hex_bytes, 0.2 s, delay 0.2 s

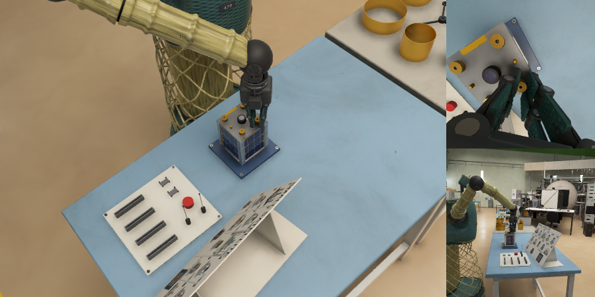R 14 1010 800, 1 100 0, 99 -1 -13, 13. Base. Camera 2056, -7 82 57, 100 8 0

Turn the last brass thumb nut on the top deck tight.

8008008007EC7F6D51FFA800800800
